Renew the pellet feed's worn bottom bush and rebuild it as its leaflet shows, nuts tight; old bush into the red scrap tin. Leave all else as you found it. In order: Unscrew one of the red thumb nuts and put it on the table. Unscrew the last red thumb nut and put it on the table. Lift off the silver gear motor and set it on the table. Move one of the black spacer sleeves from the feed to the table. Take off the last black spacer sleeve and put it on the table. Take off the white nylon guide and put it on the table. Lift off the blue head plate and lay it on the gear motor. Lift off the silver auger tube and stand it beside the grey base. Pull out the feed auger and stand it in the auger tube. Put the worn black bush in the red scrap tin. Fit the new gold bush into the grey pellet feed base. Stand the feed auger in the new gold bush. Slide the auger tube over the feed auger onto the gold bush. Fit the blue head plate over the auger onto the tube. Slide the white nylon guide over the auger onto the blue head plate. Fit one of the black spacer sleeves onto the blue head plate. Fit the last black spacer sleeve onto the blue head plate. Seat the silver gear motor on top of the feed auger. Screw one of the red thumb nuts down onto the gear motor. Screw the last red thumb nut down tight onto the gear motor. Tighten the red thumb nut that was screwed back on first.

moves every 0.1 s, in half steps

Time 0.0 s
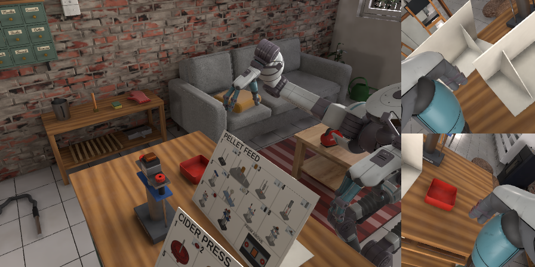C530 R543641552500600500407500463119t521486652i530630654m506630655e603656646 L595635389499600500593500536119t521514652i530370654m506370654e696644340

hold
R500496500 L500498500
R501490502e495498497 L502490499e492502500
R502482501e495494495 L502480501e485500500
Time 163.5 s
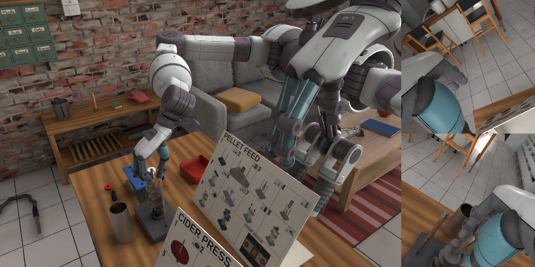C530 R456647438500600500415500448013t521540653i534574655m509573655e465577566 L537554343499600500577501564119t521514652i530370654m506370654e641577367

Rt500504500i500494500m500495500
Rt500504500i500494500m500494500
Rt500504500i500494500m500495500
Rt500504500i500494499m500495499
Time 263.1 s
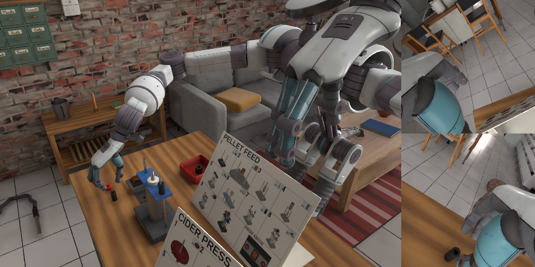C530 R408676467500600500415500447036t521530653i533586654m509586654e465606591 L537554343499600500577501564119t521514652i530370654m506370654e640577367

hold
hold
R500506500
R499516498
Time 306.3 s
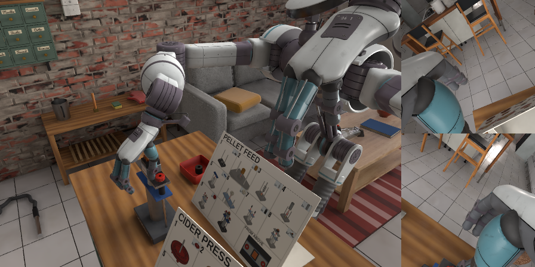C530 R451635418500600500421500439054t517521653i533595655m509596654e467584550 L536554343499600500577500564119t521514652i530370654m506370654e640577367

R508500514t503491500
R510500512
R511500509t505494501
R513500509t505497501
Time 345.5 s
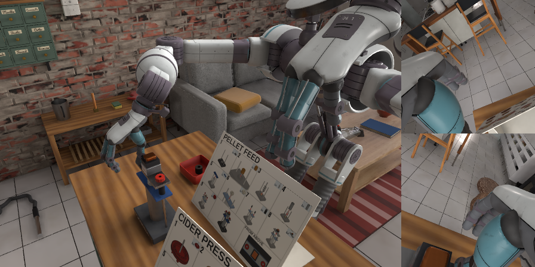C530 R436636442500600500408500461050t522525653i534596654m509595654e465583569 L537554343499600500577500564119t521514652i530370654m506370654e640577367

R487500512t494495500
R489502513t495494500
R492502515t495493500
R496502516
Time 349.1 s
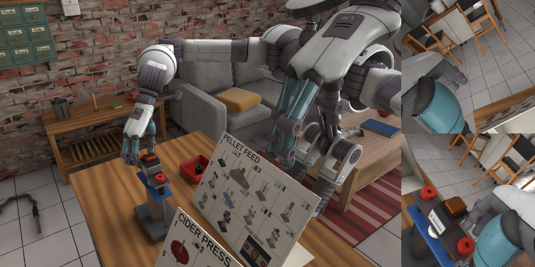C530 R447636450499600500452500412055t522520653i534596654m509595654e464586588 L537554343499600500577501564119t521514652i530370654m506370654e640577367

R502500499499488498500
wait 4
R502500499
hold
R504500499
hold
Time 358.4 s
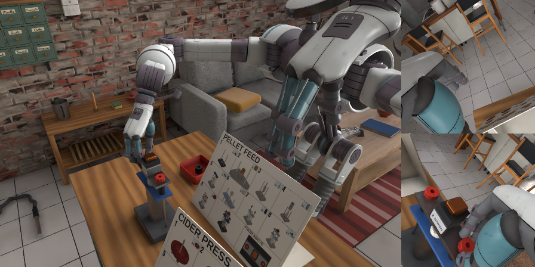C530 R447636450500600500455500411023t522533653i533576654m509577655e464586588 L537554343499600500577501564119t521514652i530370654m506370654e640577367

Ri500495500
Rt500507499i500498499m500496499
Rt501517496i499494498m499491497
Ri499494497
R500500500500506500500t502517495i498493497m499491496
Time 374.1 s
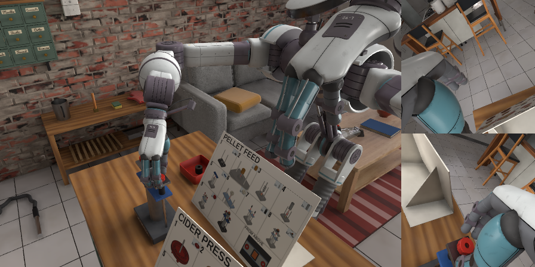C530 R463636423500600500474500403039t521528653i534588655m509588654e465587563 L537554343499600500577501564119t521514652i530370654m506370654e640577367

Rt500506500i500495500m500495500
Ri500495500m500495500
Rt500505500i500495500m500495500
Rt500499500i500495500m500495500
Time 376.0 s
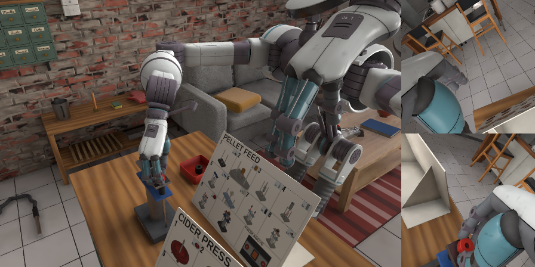C530 R463636423500600500466500406017t520535653i535572655m509572654e465586563 L536554343499600500577501564119t521514652i530370654m506370654e640577367

R500498500500542500500t504525492i497487495m499489495
R500498500501546502500t505523493m499490495
R498498501501546502500t508526492i497487495m498487494
R498498501500546500500t510530490i496486494m499486493
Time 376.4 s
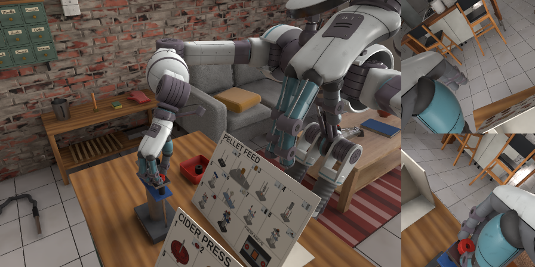C530 R463636423500600499439500421016t516535653i535571654m509572654e466583560 L537554343499600500577500564119t521514652i530370654m506370654e640577367

R498498501500548500500t511533489i496485494m499485493
R499498498502548501500i496484494
R499498498502546501500
R499498498500546500500t512532489
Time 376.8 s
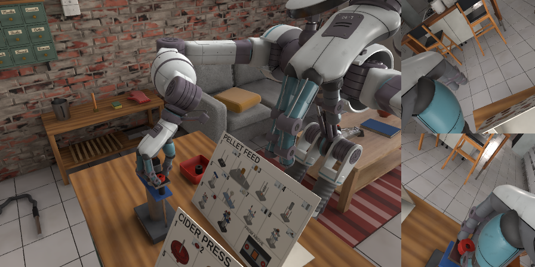C530 R463636423500600500416500445015t515536652i535570654m509572654e467581553 L537553344499600500577501564119t521514652i530370654m506370654e640577367

R500500500500548500500
R500500500502548501500t515533489m499485492
R499500498502548501500
R499500498502548499500t517533489m498484492
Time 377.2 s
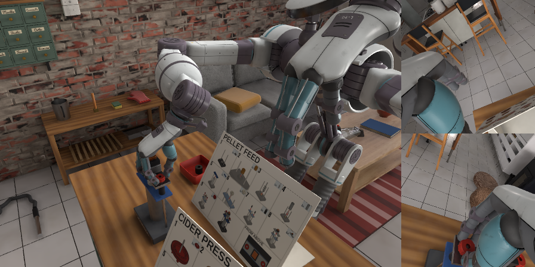C530 R463636424500600499403500476015t514536652i535569654m510572654e469580545 L537553344499600500577501564119t521514652i530370654m506370654e640577367

R499500498502540499500
R499500498502530499500
R499500498502520499500t518533488i495485493
hold
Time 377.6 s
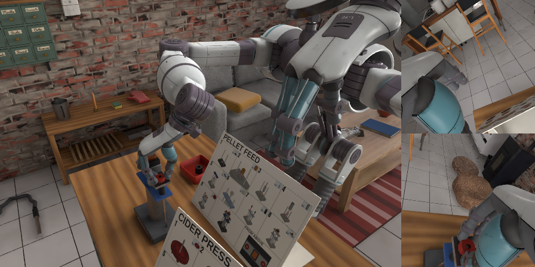C530 R463636424500600499400500498014t514536652i535569654m508572654e471580538 L537553344499600500577501564119t521514652i530370654m506370654e640577367

hold
Rt515526492i497488495m500488494
R499500498500502500500t505509499i499496499m500496499
Rt500499500i501500500m499500500
Rm500501500
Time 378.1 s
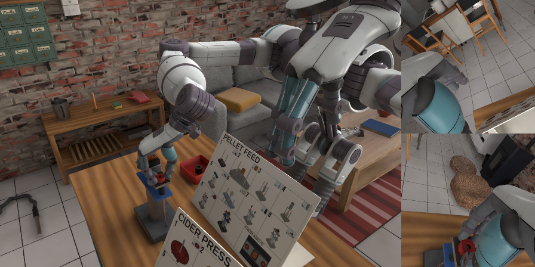C530 R463636424500600500400500499017t513534653i535570655m508573655e472579538 L537553344499600500577501564119t521514652i530370654m506370654e640577367

Rt501500500i500501500
Rt502500500i499502500m500501500
Rt502498500i499504500m500503500
Rt504495500i500510500m500509500
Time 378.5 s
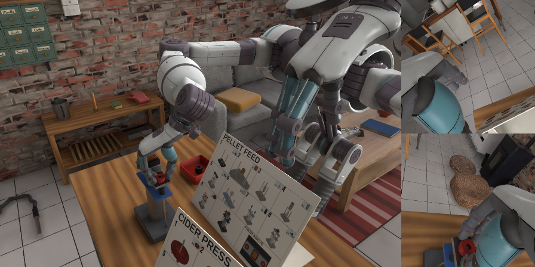C530 R463636423500600500400500499021t514532653i534573655m508574654e472579538 L537554344499600500577501564119t521514652i530370654m506370654e640577367

Rt507492500i500516499m500514499
Rt506492500i499514500m501518499
Rt504497500i499508500m501514499
Rt501501501m501503501
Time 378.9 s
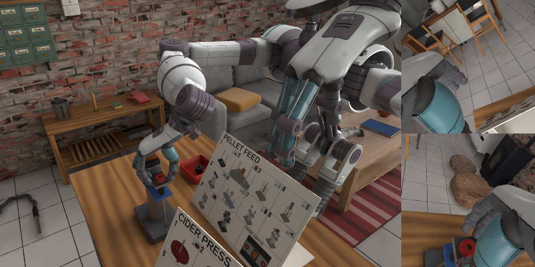C530 R463636423500600500400500499046t521524653i534589654m509593653e472580537 L537554343499600500577501564119t521514652i530370654m506370654e640577367

R500498500m500497501
R500492500m500495501
R502484499t501501500
R502470501
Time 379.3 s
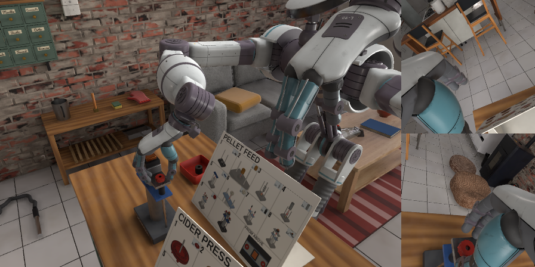C530 R463634423500600500400500499042t521526654i534589654m509589654e472579538 L537554343499600500577501564119t521514652i530370654m506370654e640577367

R507458504
R523444514
R538438525e500458516
R551440534e504434522
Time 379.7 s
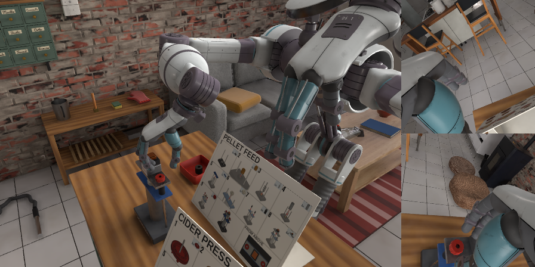C530 R468624426500600499400500499042t522527654i534589654m509589654e472572539 L536554343499600500577500564119t521514652i530370654m506370654e640577367

R556448536e510414522
R550458532e514414521
R541470526e512440513
R528482517e505474509
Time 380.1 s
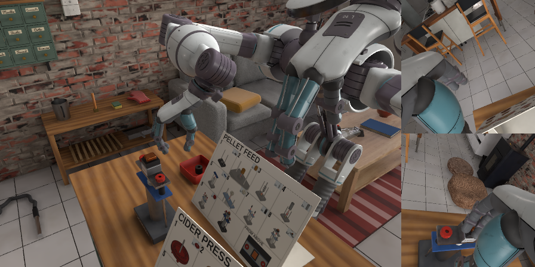C530 R478615433499600499400499500042t522527653i534589654m509589654e474557544 L537553344499600500577501564119t521514652i530370654m506370654e640577367

R517492510
R505492503
hold
R501500502
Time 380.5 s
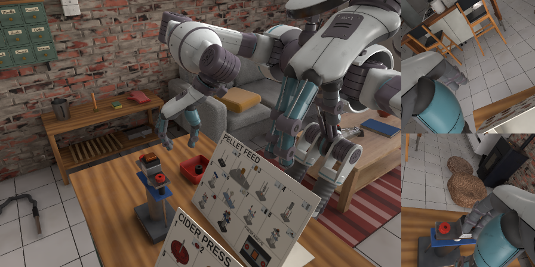C530 R480614434500600500400500500042t522527653i534589654m509589654e474556544 L536554343499600500577500564119t521514652i530370654m506370654e640577367

hold
hold
hold
hold
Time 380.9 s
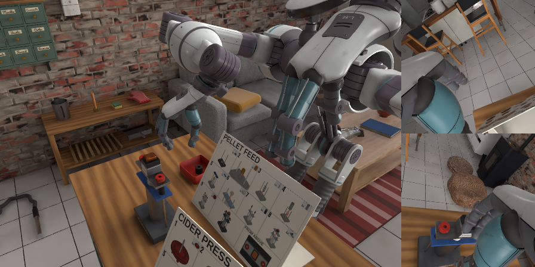C530 R480613434500600500400500500042t522527653i534589654m509589654e474556544 L537554343499600500577501564119t521514652i530370654m506370654e640577367

hold
hold
hold
hold
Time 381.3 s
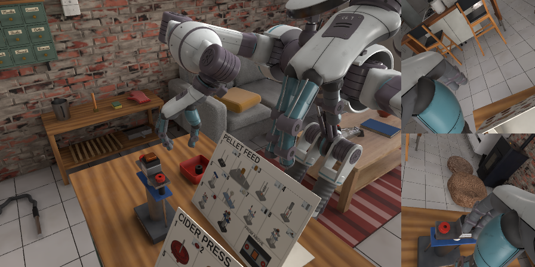C530 R480614434500600500400500500042t522527654i534589654m509589654e474556544 L537554343499600500577501564119t521514652i530370654m506370654e640577367

hold
hold
hold
hold
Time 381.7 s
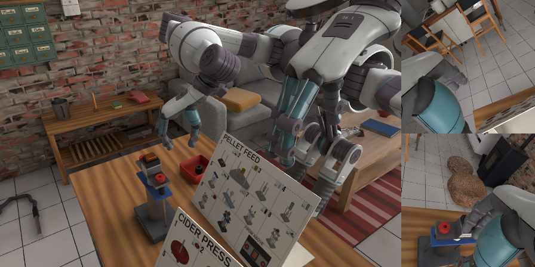C530 R480613434500600500400500500042t522527653i534589654m509589654e474556544 L537554343499600500577501564119t521514652i530370654m506370654e640577367

done
